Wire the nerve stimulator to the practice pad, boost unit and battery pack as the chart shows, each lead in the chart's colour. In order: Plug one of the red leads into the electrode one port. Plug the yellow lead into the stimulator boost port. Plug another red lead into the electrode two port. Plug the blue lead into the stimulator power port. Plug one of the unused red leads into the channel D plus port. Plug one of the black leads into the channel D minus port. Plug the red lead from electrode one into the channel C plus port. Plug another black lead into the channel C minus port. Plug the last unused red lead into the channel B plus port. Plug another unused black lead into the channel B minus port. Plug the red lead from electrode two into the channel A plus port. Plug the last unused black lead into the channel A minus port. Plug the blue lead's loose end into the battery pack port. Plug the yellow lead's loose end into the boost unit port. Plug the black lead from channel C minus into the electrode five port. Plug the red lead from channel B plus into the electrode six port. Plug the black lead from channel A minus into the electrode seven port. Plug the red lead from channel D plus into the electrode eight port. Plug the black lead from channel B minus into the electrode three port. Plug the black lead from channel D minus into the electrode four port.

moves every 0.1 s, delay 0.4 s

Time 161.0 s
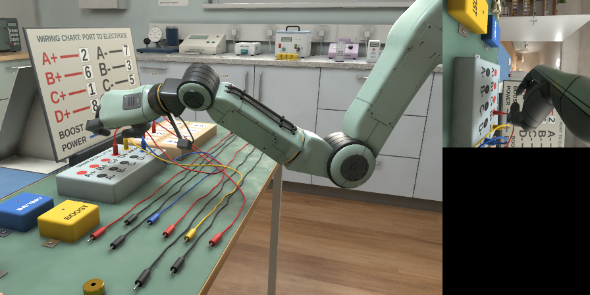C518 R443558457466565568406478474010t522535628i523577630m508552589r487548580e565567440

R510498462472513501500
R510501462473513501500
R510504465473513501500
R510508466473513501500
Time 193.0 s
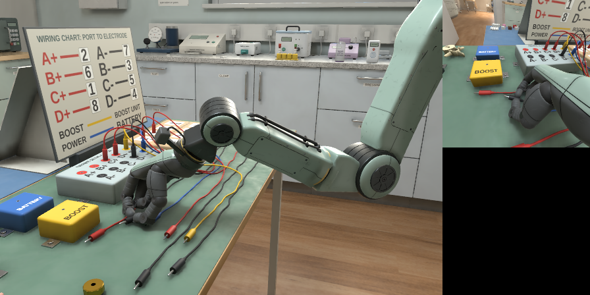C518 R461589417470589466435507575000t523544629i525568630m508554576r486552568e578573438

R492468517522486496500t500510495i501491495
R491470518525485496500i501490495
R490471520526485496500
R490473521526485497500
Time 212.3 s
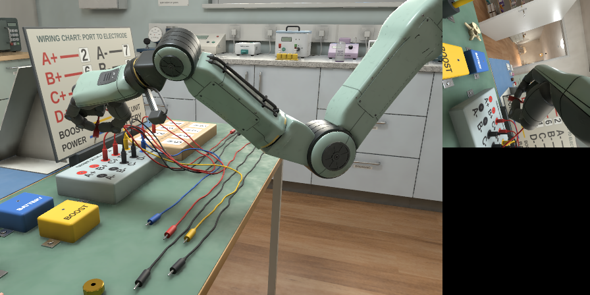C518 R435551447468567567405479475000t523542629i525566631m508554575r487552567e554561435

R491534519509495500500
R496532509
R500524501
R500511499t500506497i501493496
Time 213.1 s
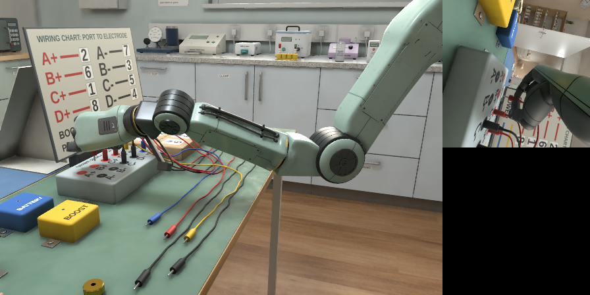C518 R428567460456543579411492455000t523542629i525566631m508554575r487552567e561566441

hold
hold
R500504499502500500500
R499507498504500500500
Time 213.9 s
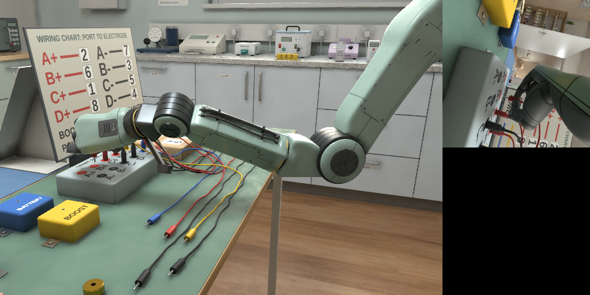C518 R428568460456541580411493455000t523542628i525566631m508554575r487552567e561566441

R500505499
R500505500
hold
hold
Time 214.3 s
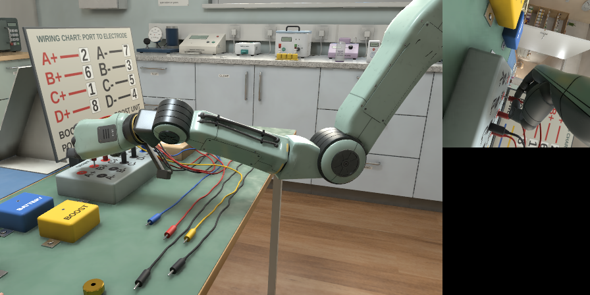C518 R427570460456540581411494455000t523542628i525566631m508554575r487552567e562566441

Rt500505498i501494497
Rt500506497i501493496
Rt501507497
Rt501506497
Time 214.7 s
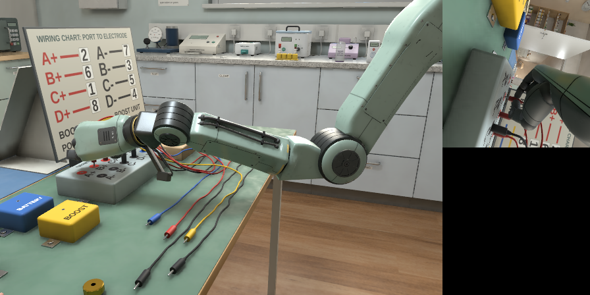C518 R427571460456540581411494455000t522542628i525566631m508554575r487552567e562566441

Rt501507497
Rt501508496i502492495
Rt501511495i502489493m500500501r500500501
R500503499t502516492i504485490
R500505499t502517491i504484489
Rt502518491i504483489
R499505500
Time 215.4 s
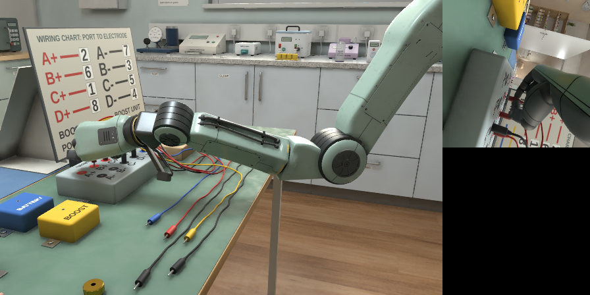C518 R427571460456540581411494455000t522542628i525566631m508554575r487552567e562566441

R499505500
R500505500
R500504500
hold
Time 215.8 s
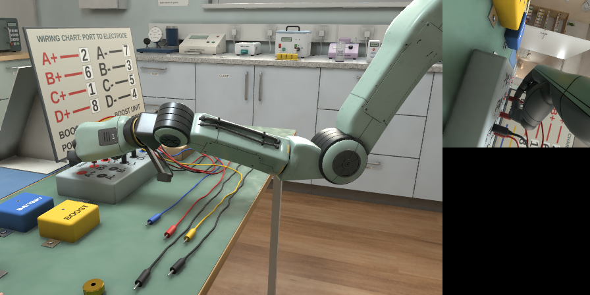C518 R428571460456540581411494455000t522542629i525566631m508554576r487552568e562566441

R500507500
R500510500
R500512500
R500514500
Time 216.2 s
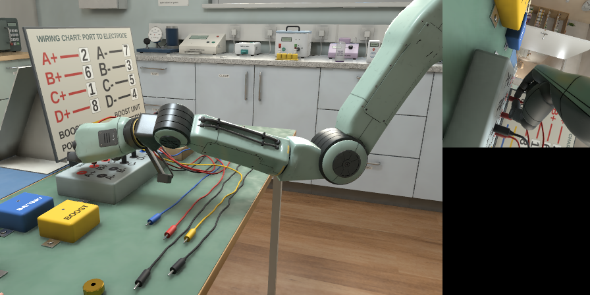C518 R428572460456540581411494455000t522542629i525566631m508554576r487552568e562566441

R500515500
R501515500
hold
R501511500
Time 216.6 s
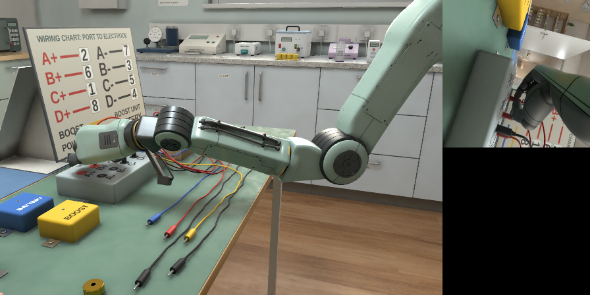C518 R428573460456540581411493455000t520543628i525567631m508554576r487552568e562566441

hold
hold
R500505500t503509496i502490494
R500500500t501500500i500499500
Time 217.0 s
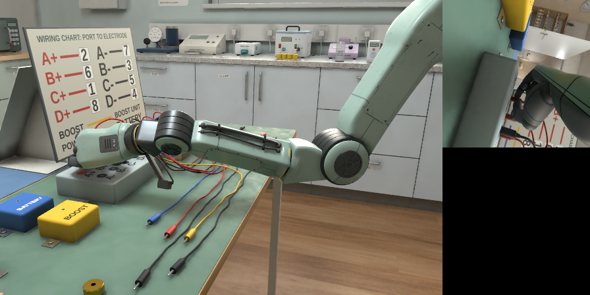C518 R428575460456540580411493455000t519543628i524567632m508554576r487552568e563566441

R501499499t500499500i500501500
R502498497
R503495493t500499500i500501500
R504492489t500498500i500501499
R507487486t500495500i499505499m500499502r500499502
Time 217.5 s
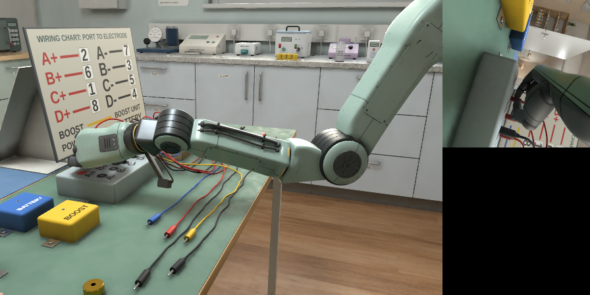C518 R428574459456540580411494455000t519543628i524568632m508554576r487552568e563566441

R509480482499501500500t502492500i499509499m500499506r500498506
R514475471493504501500t502494500m500498509r500499506
R518473462485507501500t502498501m500499509r500499507
R520476459478510501500i500501500m500500506r500499506
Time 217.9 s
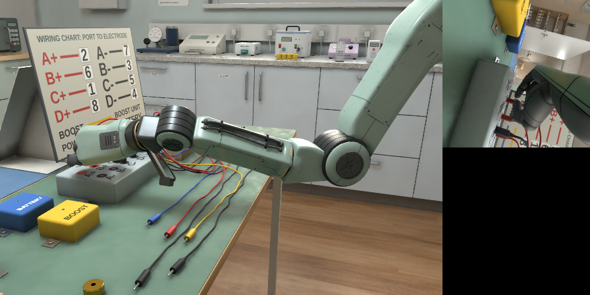C518 R431569455456540580411494455004t519539628i524572631m508553577r487551569e564567439

R520481460474512501500t501501500m500501504
R520486460473513500500
R521488459472513500500r500499501
R523492458472513501500
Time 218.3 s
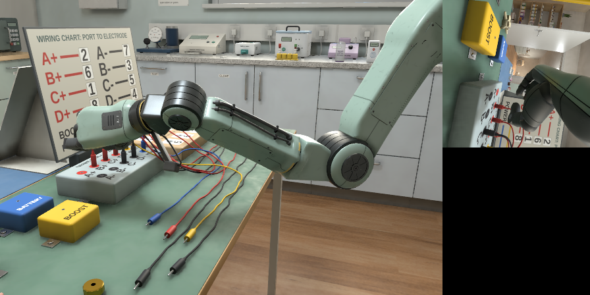C518 R439559438464559572407482468010t521535629i523577631m508552588r487549578e562565433

R523495457472513501500r500500501
R523499458472513500500
R522501460472513500500
R522504461472513500500
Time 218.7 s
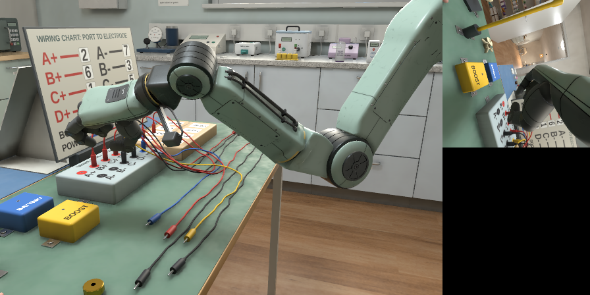C518 R449555420474584547404473496010t522536628i523577631m508553589r487548579e559562426

R522508462472513500500
R522516462472512501500
R523524461472512501500
R523531462473512501500
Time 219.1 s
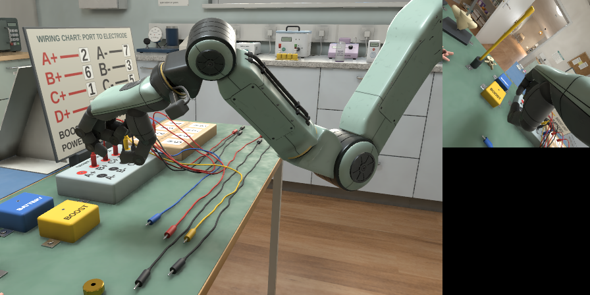C518 R459556403479596517405476521010t522536628i523577631m508553589r487549580e561562422

R521537465475511500500
R518542469480508500500
R515543475486506500500
R509538484493503500500
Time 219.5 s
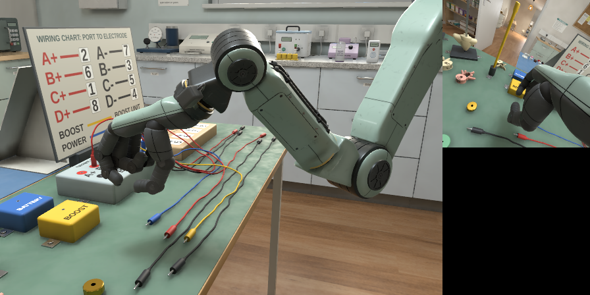C518 R470567383477595477413491548010t522536628i523577631m508553589r487549580e570566422

R504529494
R501516499
R500506500
hold
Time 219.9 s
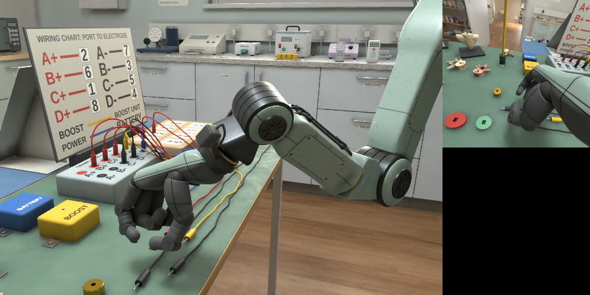C518 R475583373475589463417500556010t522536628i523577631m508553589r487549580e580571426

hold
hold
hold
hold
R500506500499500501500
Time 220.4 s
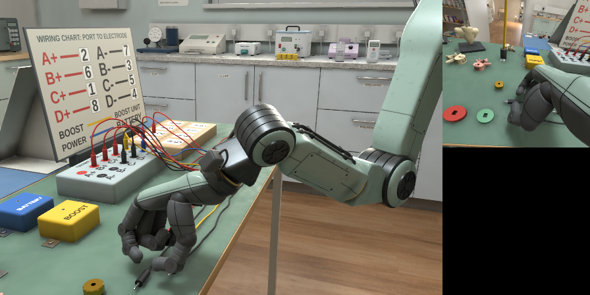C518 R475586373475589463417500556010t522536628i523577631m508553589r487549580e581572427

R500512500
R500514500
R500513500
R500511500
R500508500
hold
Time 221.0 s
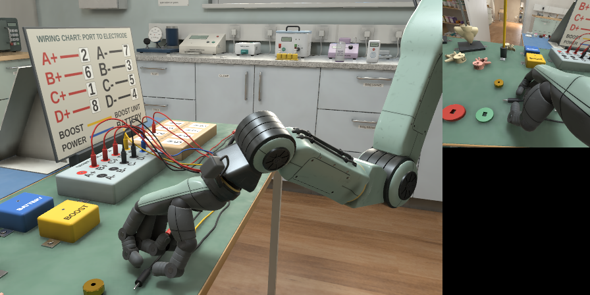C518 R475590373474589462417500555010t522536628i523577631m508553589r487549580e583573428

hold
Rt500502501i500497500
R500506499t500504501i501495500
hold
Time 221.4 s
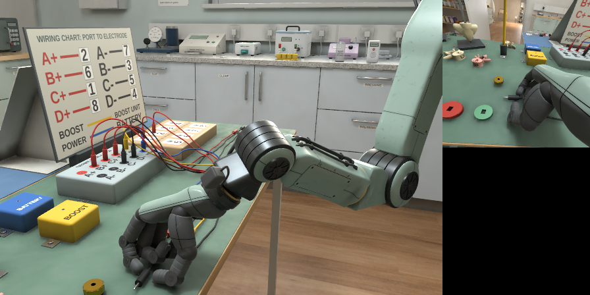C518 R475591373474589461417500555010t522536628i524577630m508553589r487549580e584573428

Ri500495500
Ri500495500
Ri500495500
Rt499502500i501495500
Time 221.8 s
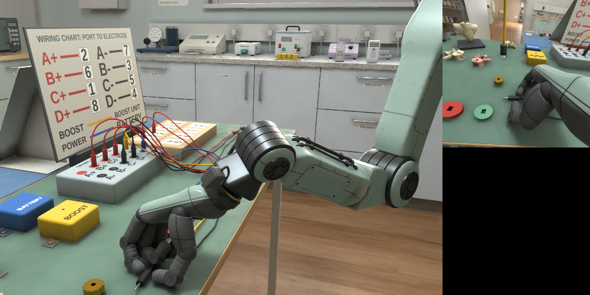C518 R476591373474589461417500555005t523539628i524573630m508553589r487549580e584573428

Rt499503500i501495500
Rt499501499i500499499r500500499
Rt500505498i501496497m500500497r500500497
Rt500509496i501493495m500500496r500500496
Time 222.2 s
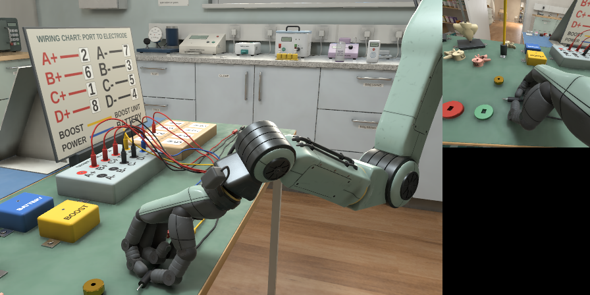C518 R475591373474589461417500555001t523540628i525567631m508553589r487549580e584573428

Rr500500496
Rt499509497i501492497m500500496r500500497
R499505500m500500496r500500497
Rt500510497m500500496r500500497
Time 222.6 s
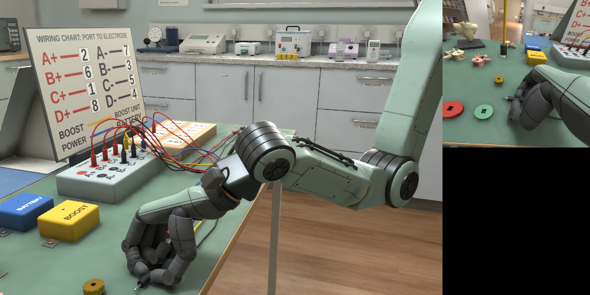C518 R475592373474589461417500555000t524541627i525566629m508553586r487549577e584573428

Ri502492496m500500496r500501497
Rm500500496r500501497
hold
Rm500501497r500501497
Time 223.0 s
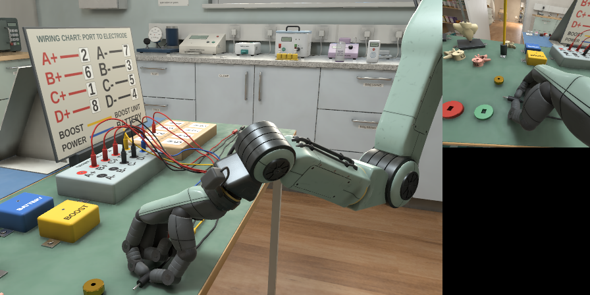C518 R475592373474589461417500555000t524541628i525565630m508553582r487549573e584573428

hold
R500499501
R501487504r499501499
R500470509501500500500t499508496i500493496m500500499
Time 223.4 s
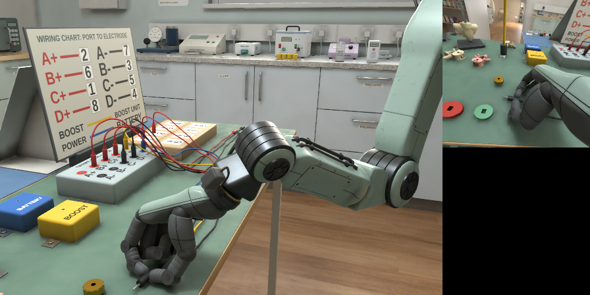C518 R475592373474589461417500555000t524541628i526565630m508554577r487550569e584573428

R499457515504499500500t499505498i499495498r500501499
R495452521509496500500t500504498i500496498
R489451527515493499500t500505497i501495497
R485453531520491499500t500507497i501494497
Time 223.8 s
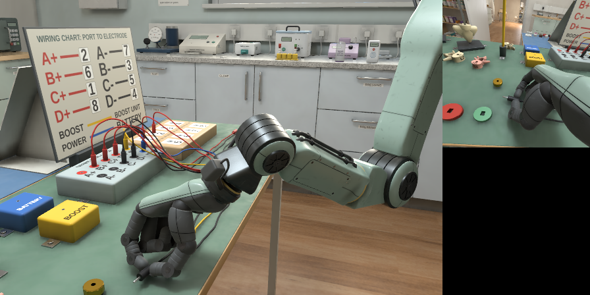C518 R475585375474589462417500556000t523542628i526566630m508554576r486551568e582573428

R483456535523490499500t500508496i501493496
R483464536525489499500t501509496i502492496
R482473537526488499500t501510495i502491495
R482483536527488499500
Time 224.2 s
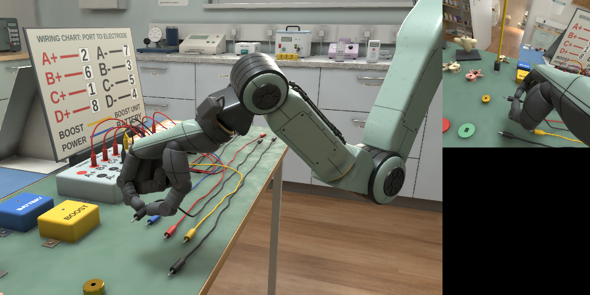C518 R470562389477596482411487544000t523541628i525566630m508554575r486552567e572568424

R482491536527488499500t500511495i501490495
R482497537527488499500
R482501539527488500500
R482504541526488500500
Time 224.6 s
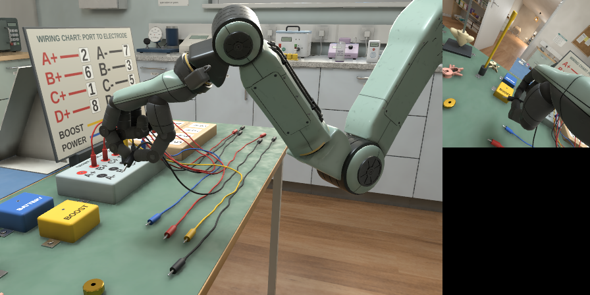C518 R463551405479597512406477523000t523542628i525566630m508554575r486552567e561563423

R482505541526488500500
R481506542527488500500
R481507543527488500500
R482510543526488500500
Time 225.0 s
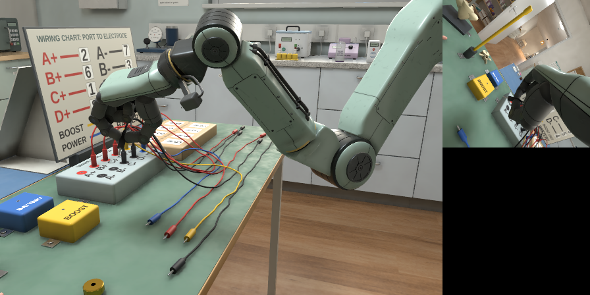C518 R454550426474583549404475491000t523542629i525566631m508554575r486552567e560563427

R483512541526488500500
R485521535522490500500
R488532526514493501500
R493536516507496501500
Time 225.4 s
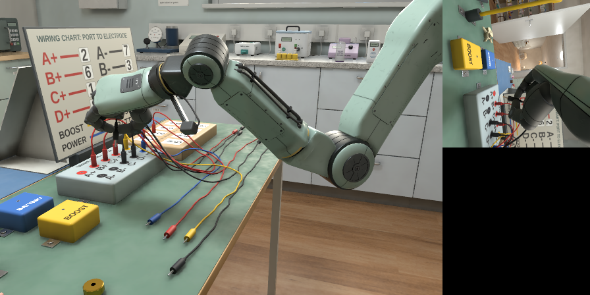C518 R446551443465562570407482469000t523542629i525566631m508554575r486552567e563566435

R498532507
R500522500
R501511498500499500500t501509496i502492496
R500503499t501506497i501495497
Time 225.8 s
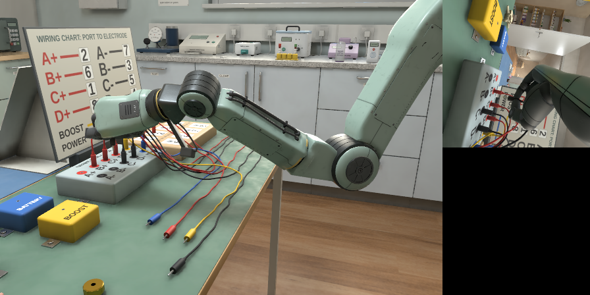C518 R440562456457544579411491456000t523542629i525566631m508554575r486552567e569569440

Rt501505498i501496498
hold
hold
hold
